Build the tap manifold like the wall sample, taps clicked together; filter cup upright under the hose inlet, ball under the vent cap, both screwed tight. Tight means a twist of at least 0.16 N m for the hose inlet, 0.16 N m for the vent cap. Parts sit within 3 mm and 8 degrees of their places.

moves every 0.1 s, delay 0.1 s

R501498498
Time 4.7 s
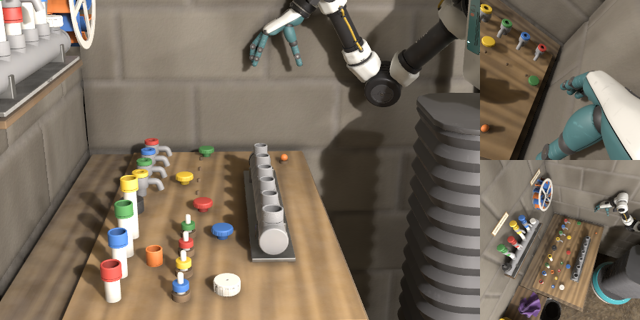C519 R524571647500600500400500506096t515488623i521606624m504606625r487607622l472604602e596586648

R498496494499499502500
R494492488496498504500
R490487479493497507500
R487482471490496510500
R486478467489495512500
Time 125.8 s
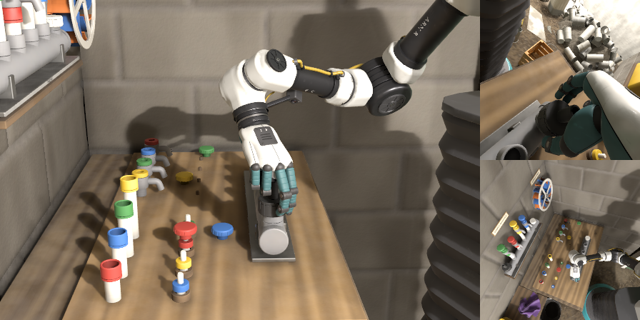C519 R516609504499600500550501413059t515509624i524584625m507584625r490541565l479539559e573568554

R501498500500497500500
Rt500505500i500495500m500495500
R501499499500500500500
R501499499i500495500m500495500
Rt500504500i500495500m500495500
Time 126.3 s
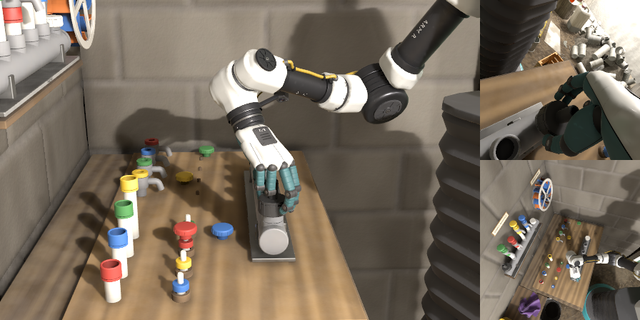C519 R516608504500600500560500420051t515513625i524579625m507580626r490541565l479539559e571570550

Rt500499500i500495500m500495500
Ri500495500m500495500
Ri500495500m500499500
Rt500505500i500499500m500498499
Rt500513499i499496499m500495498r500500498l500500499
Rt501520497i499492498m499491497r500500497l500500497
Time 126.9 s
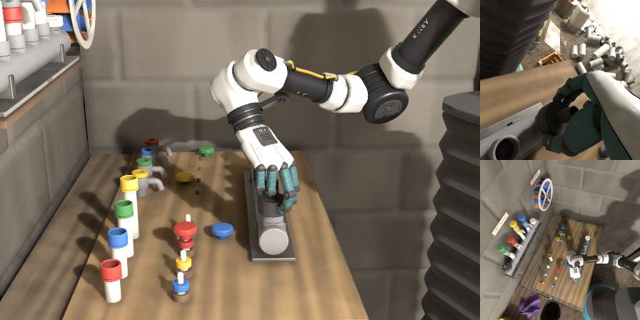C519 R516608504500600500560500420046t515513625i524574625m506575625r490541565l479539559e571569550

Rt501521496i499490498m499490497
Rt501521496i499489498m500488497r500500497
Rr500500497l501501498
Ri499489498l501501498
Rr500500497l501501498
R501498499500503500500l500500498
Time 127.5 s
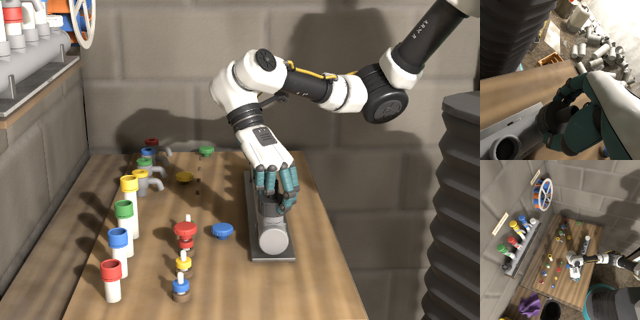C519 R516608504500600500560500420044t516515624i524573625m507574625r490541560l479540555e571569550

R500499499500520500500
R500499499501539500500r500501498l500500498
R500499500501549501500
R500499500500551501500
R500499500500551501500r500501499l500501499
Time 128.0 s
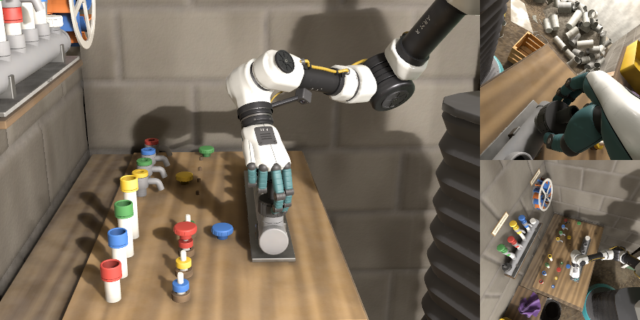C519 R516608503500600501510501400043t514515624i525573625m507575625r490541557l479541552e581562567

R500499500500552500500
R500499500500551500500
R500499500500551500500
R500499501501552501500
R501499501501552500500
